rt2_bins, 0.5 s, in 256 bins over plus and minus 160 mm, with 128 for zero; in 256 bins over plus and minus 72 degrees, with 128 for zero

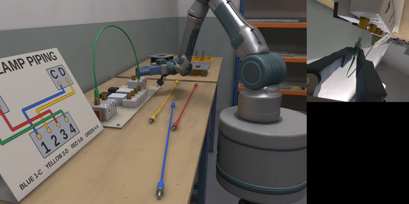R 532 -54 124, 53 85 0, -85 53 1, 13. Base. Camera 21 1154 374, 33 -90 -28, -94 -35 0

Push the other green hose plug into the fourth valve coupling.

0 128 129 126 128 128 128 255 128 128 128
